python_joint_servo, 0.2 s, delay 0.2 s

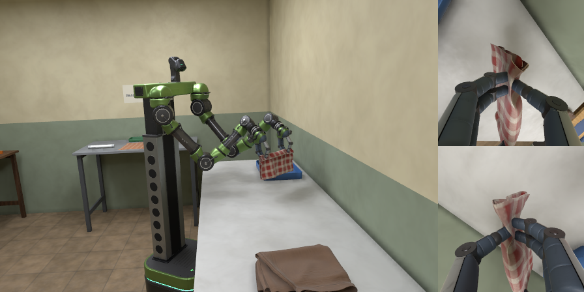R joints -33 32 104 -47 -92 -142, 632 -11 246, 32 -13 -94, -84 43 -34, 0, tips 0 -6 141, 12 9 145, -12 11 145. L joints 2 33 102 27 -80 160, 712 169 245, 29 -19 -94, 84 -43 35, 2, tips 0 9 142, 12 -10 144, -12 -9 144. Torso joints 568. Base. Camera 1228 -1735 709, -45 87 -21, 89 45 -4
right.servo_j([-0.569, 0.560, 1.816, -0.828, -1.612, -2.472])
right.gripper.move(0.000)
right.move_thumb(0.000, -0.006, 0.141)
right.move_index(0.012, 0.009, 0.145)
right.move_middle(-0.012, 0.011, 0.145)
left.servo_j([0.037, 0.577, 1.781, 0.470, -1.394, 2.800])
left.gripper.move(0.002)
left.move_thumb(0.000, 0.009, 0.142)
left.move_index(0.012, -0.010, 0.144)
left.move_middle(-0.012, -0.009, 0.144)
torso.move(0.568)
base.move(0.000, 0.000, 0.000)

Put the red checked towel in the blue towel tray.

right.servo_j([-0.569, 0.559, 1.817, -0.828, -1.612, -2.472])
right.move_thumb(0.000, 0.010, 0.132)
right.move_index(0.012, -0.008, 0.136)
right.move_middle(-0.012, -0.008, 0.136)
left.gripper.move(0.000)
left.move_thumb(0.000, -0.012, 0.130)
left.move_index(0.012, 0.006, 0.137)
left.move_middle(-0.012, 0.007, 0.137)
base.move(0.028, -0.052, 0.253)
